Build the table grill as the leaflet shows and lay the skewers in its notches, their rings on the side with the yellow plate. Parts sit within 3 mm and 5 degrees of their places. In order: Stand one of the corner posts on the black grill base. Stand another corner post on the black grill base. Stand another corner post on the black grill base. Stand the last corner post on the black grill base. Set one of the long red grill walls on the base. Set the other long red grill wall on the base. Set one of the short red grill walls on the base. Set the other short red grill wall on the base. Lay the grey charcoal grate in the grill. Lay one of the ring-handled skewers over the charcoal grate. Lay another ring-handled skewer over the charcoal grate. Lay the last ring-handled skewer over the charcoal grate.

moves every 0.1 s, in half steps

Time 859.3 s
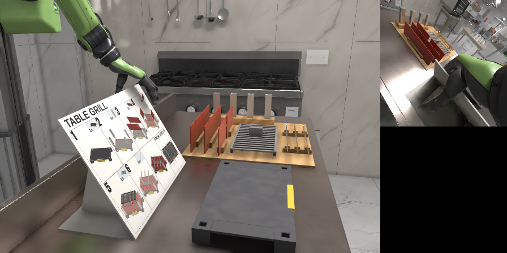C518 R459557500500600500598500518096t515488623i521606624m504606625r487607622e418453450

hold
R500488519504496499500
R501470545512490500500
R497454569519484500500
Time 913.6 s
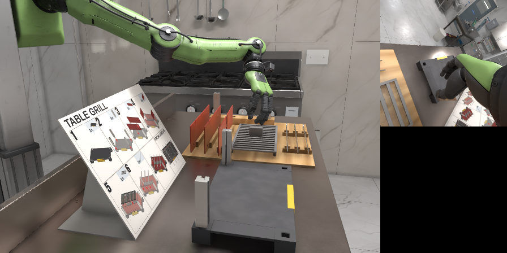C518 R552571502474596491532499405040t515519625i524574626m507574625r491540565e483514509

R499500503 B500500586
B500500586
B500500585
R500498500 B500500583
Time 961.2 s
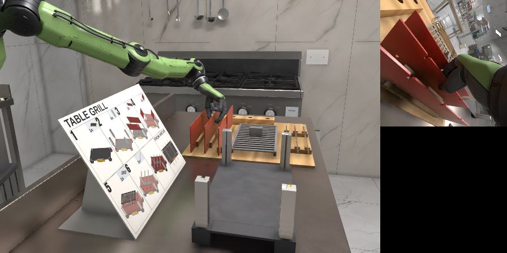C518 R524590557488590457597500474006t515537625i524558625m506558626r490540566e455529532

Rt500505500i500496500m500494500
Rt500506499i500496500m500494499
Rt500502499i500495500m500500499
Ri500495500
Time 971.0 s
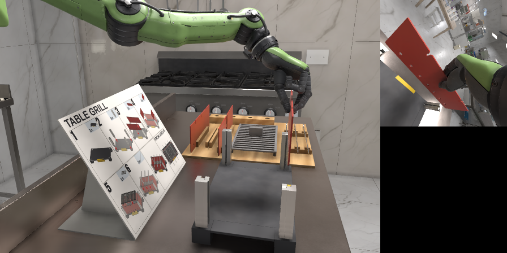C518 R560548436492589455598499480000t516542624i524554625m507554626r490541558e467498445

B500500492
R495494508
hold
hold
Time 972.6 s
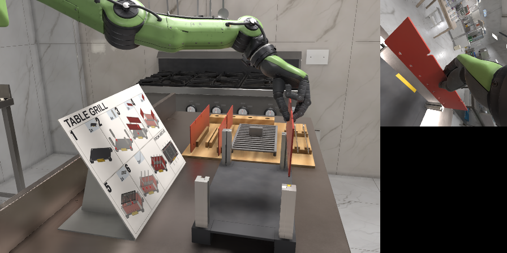C518 R559552434493589455598498482000t516542624i524554625m507554626r490541558e466500444

hold
hold
hold
hold
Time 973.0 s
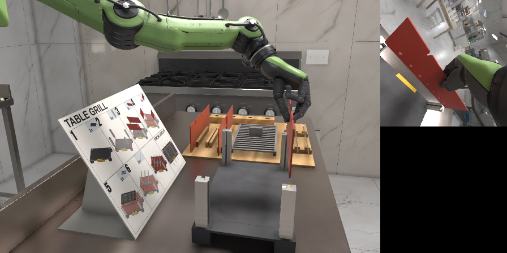C518 R559553434493589454598498482000t516542624i524554625m507554626r490541558e466500444

hold
hold
R497492502499500498500
hold
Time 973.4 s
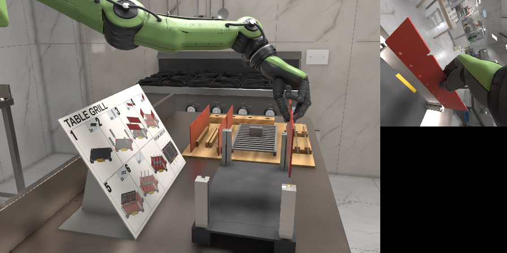C518 R559552434494589454598498482000t516542624i524554625m507554626r490541558e466500443

hold
hold
R499494503
hold
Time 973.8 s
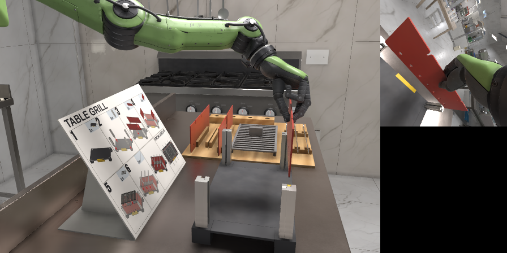C518 R559552434494589454598498482000t516542624i524554625m507554626r490541558e466500443

R499494503499498498500
hold
hold
hold
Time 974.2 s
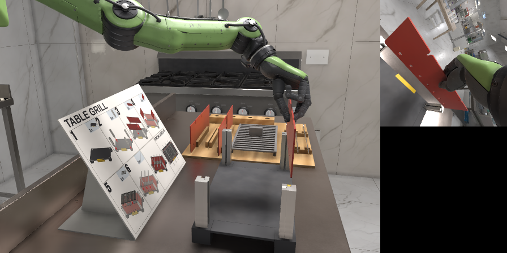C518 R559553434495589454598497483000t516542624i524554625m507554626r490541558e466500443

hold
hold
R497494502
R497496502
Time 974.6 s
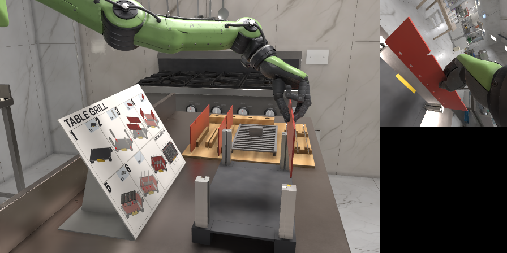C518 R559553434495589454598497483000t516542624i524554625m507554626r490541558e466500443

R497498502
R498498501e501506502
R498500501e501508502
R498500501e501508502
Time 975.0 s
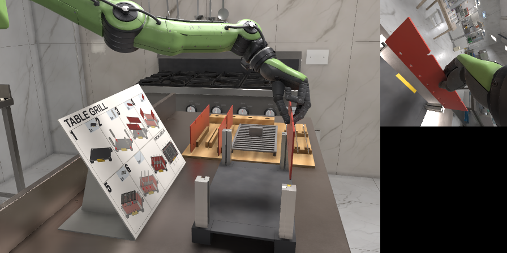C518 R559554434495589454598497483000t516542624i524554625m507554626r490541558e466502443

R497500502e500508500
R497502502e500508500
R497504502e501510502
R498504501e501510502
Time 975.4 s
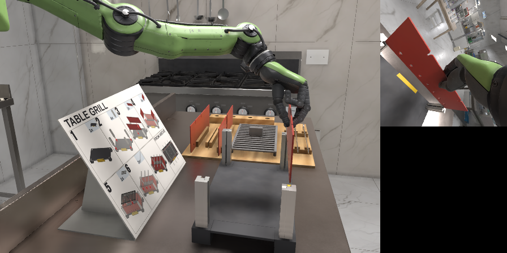C518 R559556434495589454598497483000t516542624i524554625m507554626r490541558e466503443

R499504503e501510502
R499502503e501508502
R497502502e500508500
R497502502e500508500
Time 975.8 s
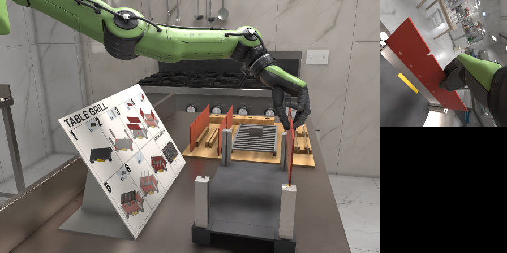C518 R559558434495589454598497483000t516542624i524554625m507554626r490541558e466506443

R497502502e500508500
R498502501e501508502
R498500501
R498500501
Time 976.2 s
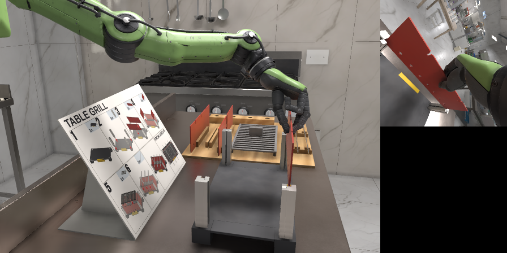C518 R559559434495589454598497483000t516542624i524554625m507554626r490541558e466507443

R497498502
hold
Re502504499
hold
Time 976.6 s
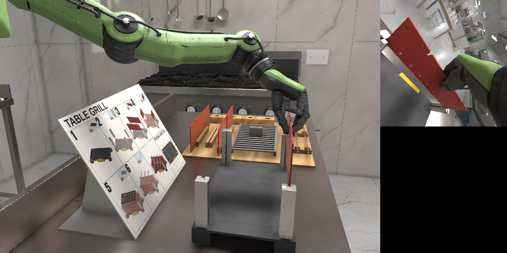C518 R559560434495589454598497483000t516542624i524554625m507554626r490541558e466508443

hold
hold
hold
R497496502
R498504501e501508502
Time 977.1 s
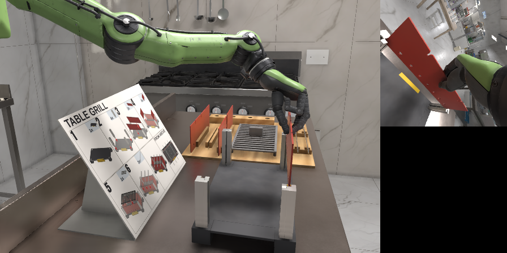C518 R559560434495589454598497483000t516542624i524554625m507554626r490541558e466508443

R498520501e501524502
R499534503e501538502
R499546503e501546502
R499550503e499548503
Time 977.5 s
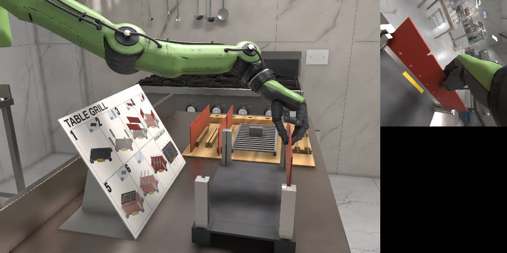C518 R559566434495589454598497483000t516542624i524554625m507554626r490541558e466515443

R497546502e501546502
R497540502e500544500
R498538501e500544500
R498538501e501542502
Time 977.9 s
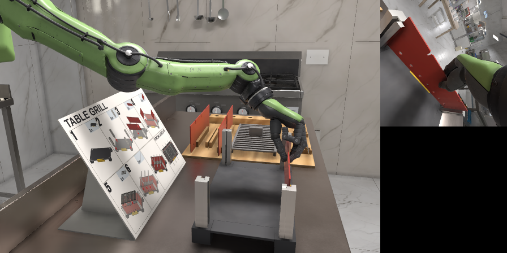C518 R559579434495589454599497483000t516542624i524554625m507554626r490541558e465525443

R499530503e502540499
R499512503e502528499
hold
hold
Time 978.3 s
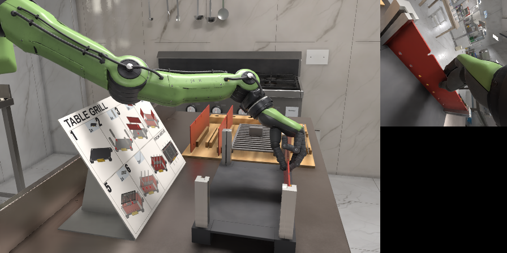C518 R559583434495589454598497483000t516542624i524554625m507554626r490541558e466531443

hold
hold
Rt504524489m498489494
R498500501t502512496i499495498m499494498
Rt500499500i500501500m501500500
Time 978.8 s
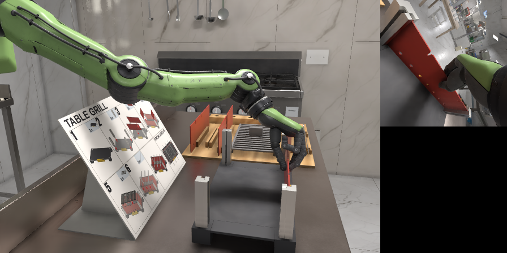C518 R559583434495589454598497483000t516541625i524555625m507554626r490541558e466531443

Rt500498500i500502500m501502500
Rt500498500i500503500m500503500
Rt500497500i500504500m500504500
Rt500491500i500508500m500508500r500500502
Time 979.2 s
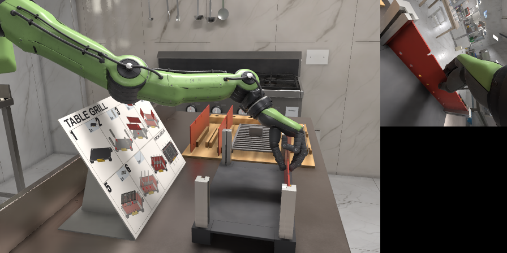C518 R559583434495589454598497483006t516538625i524559625m508558626r490541558e466531443

Rt499491500m499508499r500499505
Ri500504500r500499506
Rt499497500
Rr500500503
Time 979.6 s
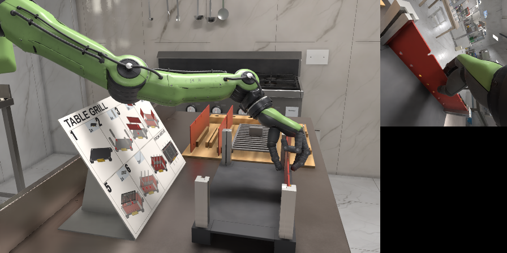C518 R559583434495589454598497483020t515530625i524564625m507565625r490540565e466531443

hold
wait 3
R500502500
R502502499
hold
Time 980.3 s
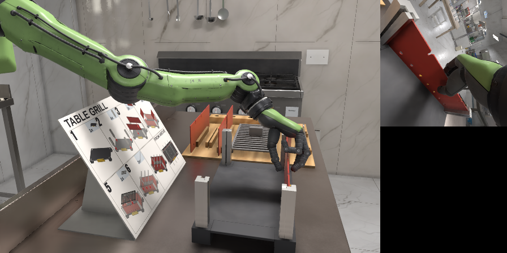C518 R559583434495589454599497483020t515529625i524564625m507565625r490540566e466531443

hold
R500500500500502500500
hold
R498496501500500500500
R498484501e499484498
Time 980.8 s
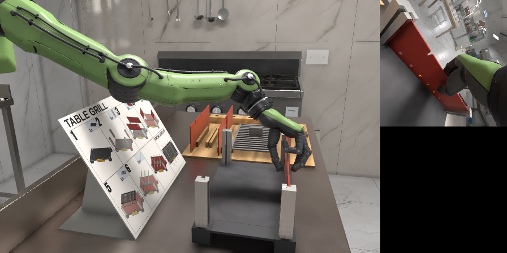C518 R559583434495589454598497483020t515529625i524564625m507565625r490540566e466531443

R500466500e500466500
R500450500e500454500
R497444499e501454497
R497444499e501452497
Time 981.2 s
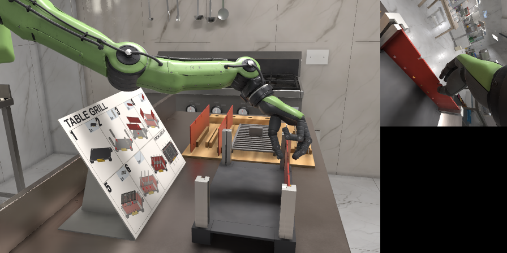C518 R559574434495589454598497483020t515529625i524564625m507565625r490540566e466523443

R499450498e500454500
R500454500e500454500
R498456501e500456500
R498466501e499458503
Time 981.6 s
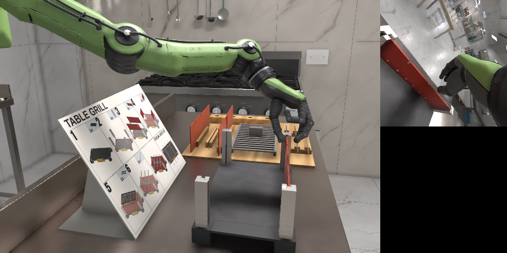C518 R559564434495589454598497483020t515529625i524564625m507565625r490540566e466513443

Re499476503
hold
hold
hold
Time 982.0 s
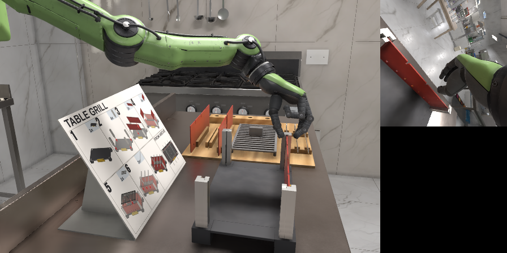C518 R559562434495589454598497483020t515529625i524564625m507565625r490540566e466510443

R500496500
hold
B500500506
B500500520
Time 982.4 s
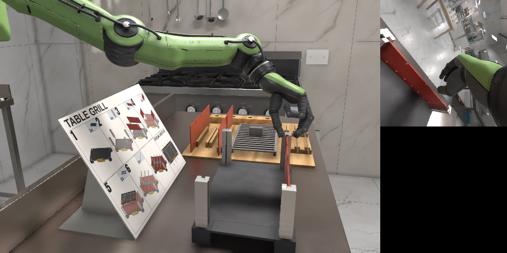C518 R559562435495589454599497483020t515529625i524564625m507565625r490540566e466510444

R499500503 B500500537
R500498507 B500500552
R498498508 B500500563
B500500569
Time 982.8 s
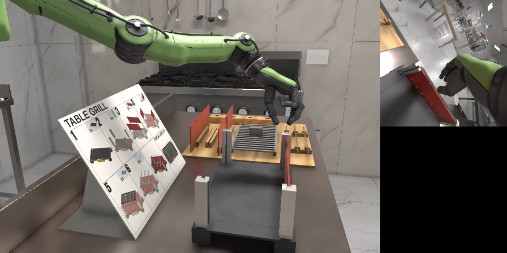C518 R562562459500589454600497494020t515529625i524564625m507565625r490540566e469510460

B500500571
B500500570
R500500500 B500500563
B500500553
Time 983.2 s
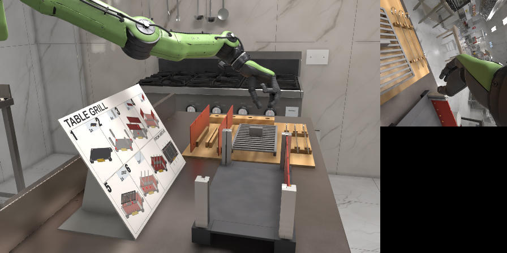C518 R559562507510589455599497517020t515529625i524564625m507565625r490540566e468510484

R500500500 B500500538
R501498497 B500500522
R501498494 B502500507
R503500493 B508500500
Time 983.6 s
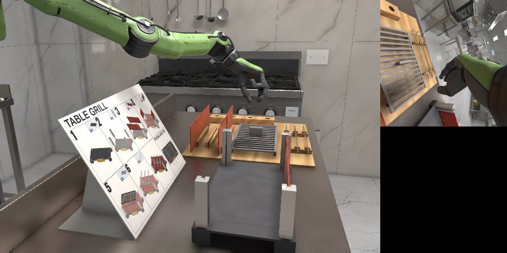C518 R556562524514589456597497524020t515529625i524564625m507565625r490540566e467510494

B518500498
B528500499
B538500500
B547500500
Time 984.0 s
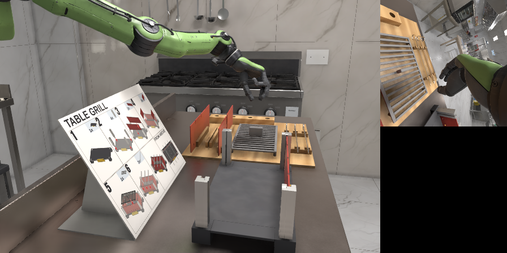C518 R559562533514589456597497524020t515529625i524564625m507565625r490540566e470510504

B555500500
B561500500
B565500500
B568500499
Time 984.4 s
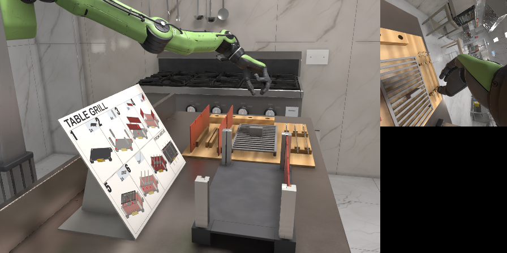C518 R565562557514589456597497524020t515529625i524564625m507565625r490540566e476510528

B570500499
B571500500
B570500500
B567500500
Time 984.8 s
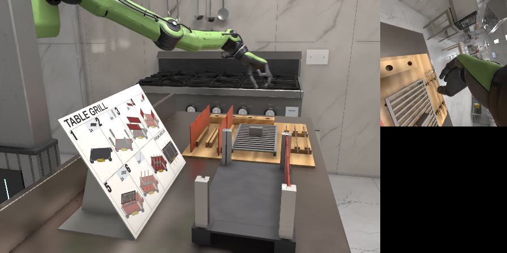C518 R573562585514589456597497524020t515529625i524564625m507565625r490540566e484510556

B563500500
B557500500
B550500500
B541500500
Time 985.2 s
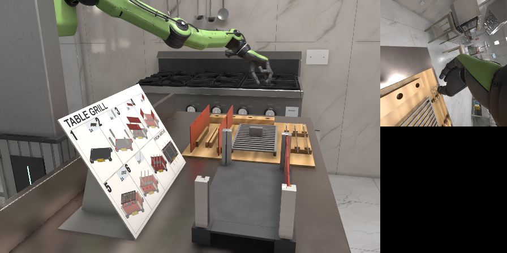C518 R579562609514589456597497524020t515529625i524564625m507565625r490540566e490510580

B532500500
B522500500
B513500500
B504500497
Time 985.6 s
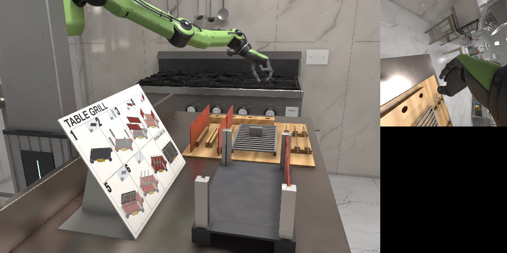C518 R582562619514589456597497524020t515529625i524564625m507565625r490540566e493510590

B500500489
B499500477
R501498497 B500500465
R503500498 B500500454
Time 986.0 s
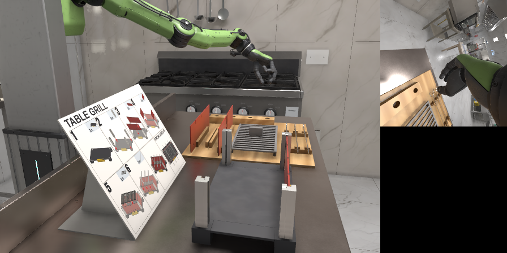C518 R584562606511589455598497518020t515529625i524564625m507565625r490540566e494510582

B500500444
R501500497 B500500436
B500500429
R498500497 B500500424
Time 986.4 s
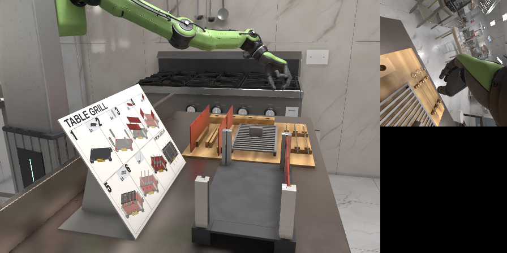C518 R588562574504589454600497503020t515529625i524564625m507565625r490540566e495509561

R499500498500502500500 B500500420
B500500419
B500500420
B500500422
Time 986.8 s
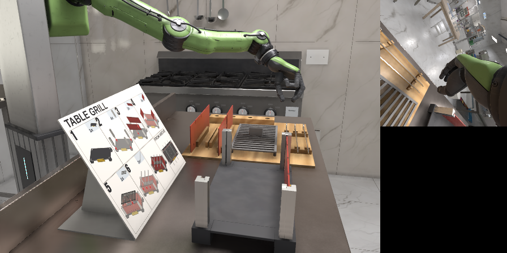C518 R582562517492589455597497476020t515529625i524564625m507565625r490540566e490509533

B500500426
B500500432
B500500441
R499498503 B500500450
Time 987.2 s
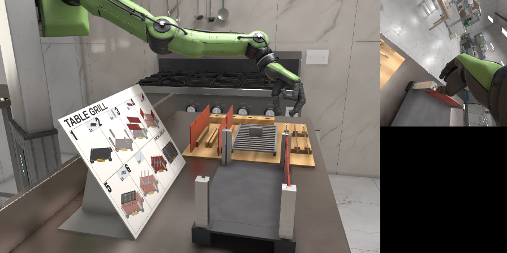C518 R568562477483589458590497457020t515529625i524564625m507565625r490540566e481509511

R501498504 B500500460
B500500471
R501500504500498500500 B500500483
R502500506
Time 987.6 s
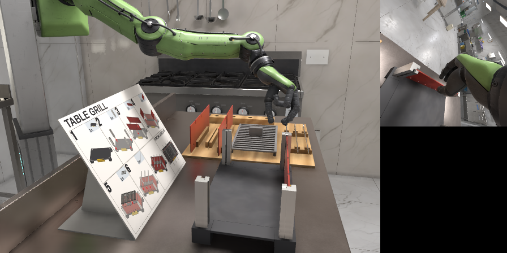C518 R559562460479589459586497450020t515529625i524564625m507565625r490540566e475509501

hold
R499498503
hold
hold
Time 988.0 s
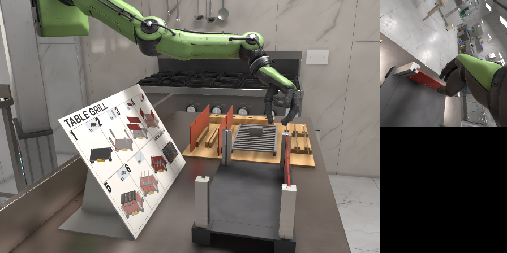C518 R559562460479589459586497450020t515529625i524564625m507565625r490540566e475510501

R492504539496496493500t500502500i500498500m500498500
R480510580494490487500t500505499i500499500m500499500
R461514604494486483500t501509498i500497499m500497499r500500498
R447510609499482479500t500502499i500499500m500499500r500500501
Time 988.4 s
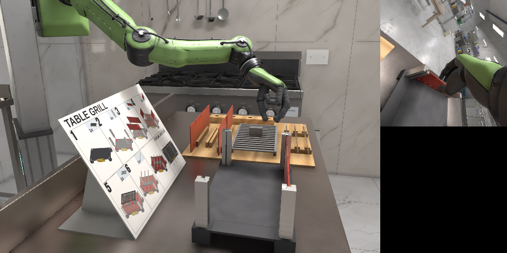C518 R557563471487589455588490454016t515532624i524563625m506564625r490540566e465517496

R434512612504478481500t500497500m500499500r500500501
R427514615510476482500r500500501
R422516615516478485500
R421516616521480489500
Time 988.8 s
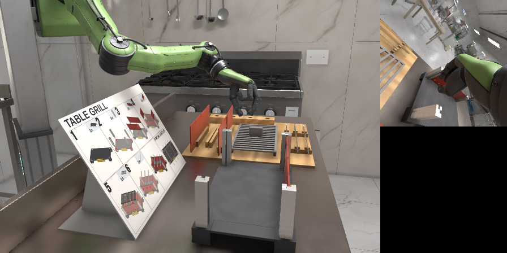C518 R541565496509591460593478469016t515531624i524562625m506563625r490540566e450521485

R421514616526480493500
R421514616528482496500
R422514615531484499500
R425514616533488503500
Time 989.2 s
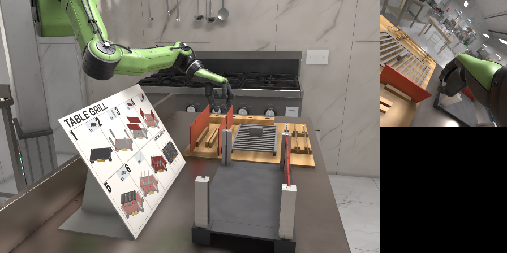C518 R525568520517596479595479478016t515531624i524562625m506563625r490540566e440524482

R433516620535492506500
R446514626534496509500
R463512629532500513500
R478512627530504516500
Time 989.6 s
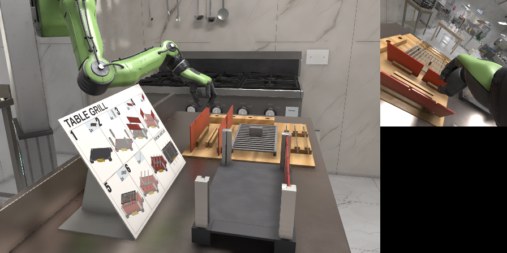C518 R513570545511599503597490477016t515531624i524562625m506563625r490540566e433539497

R488510603523504516500
R494506557512502511500
R498502518
hold
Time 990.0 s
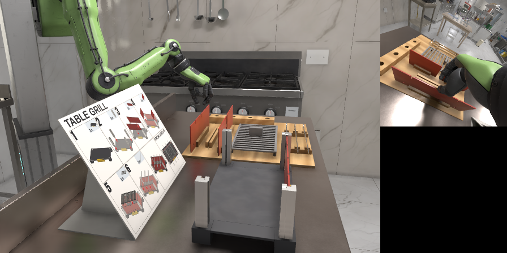C518 R511571560503599513597500474016t515531624i524562625m506563625r490540566e432546512

hold
hold
R499502503
R499508503e499508498
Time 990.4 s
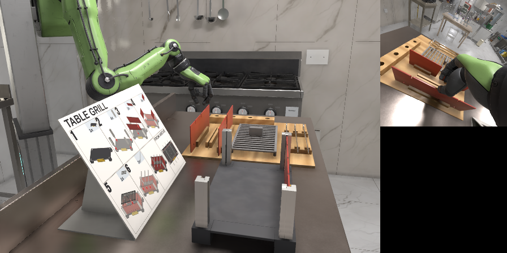C518 R511572560503599513597500475016t515531624i524562625m506563625r490540566e432546512

R500524500e499524498
R499540498e499538498
R500552500e496544498
R500552500e497544499
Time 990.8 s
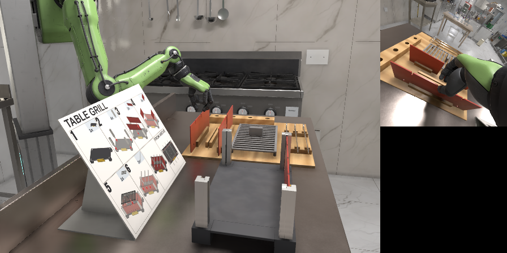C518 R511579560503599514597500475016t515531624i524562625m506563625r490540566e432553512

R498548501e497544499
R498544501e499544498
R500538500e502544499
R500524500e504536499
